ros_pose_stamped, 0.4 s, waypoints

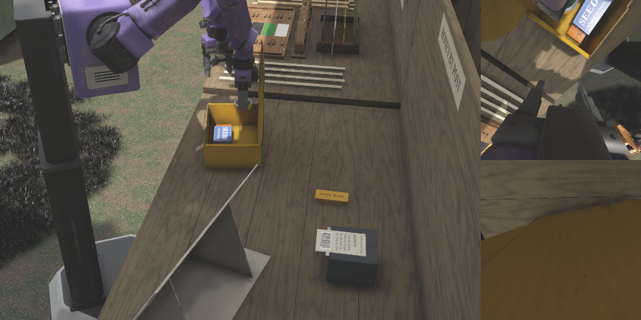R 455 -59 119, 0 1 -100, -32 -95 0, 54. L 422 92 162, 0 0 -100, -100 -6 0, 64. Base. Camera -69 -1600 1011, 26 78 -56, 95 -32 0
right_pose: {position: {x: 0.4555, y: -0.0586, z: 0.1185}, orientation: {x: -0.987, y: 0.160, z: 0.001, w: 0.002}}
right_gripper: {position: 0.0543}
left_pose: {position: {x: 0.4225, y: 0.0924, z: 0.1621}, orientation: {x: -0.729, y: 0.685, z: 0.000, w: 0.003}}
left_gripper: {position: 0.0639}
base: {forward: 0.0000, left: 0.0000, turn_left: 0.000}

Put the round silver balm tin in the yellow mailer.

right_pose: {position: {x: 0.4572, y: -0.0564, z: 0.0825}, orientation: {x: -0.986, y: 0.169, z: -0.001, w: -0.001}}
right_gripper: {position: 0.0509}
left_pose: {position: {x: 0.4226, y: 0.0924, z: 0.1622}, orientation: {x: -0.729, y: 0.685, z: 0.000, w: 0.003}}
base: {forward: -0.0002, left: 0.0000, turn_left: 0.000}
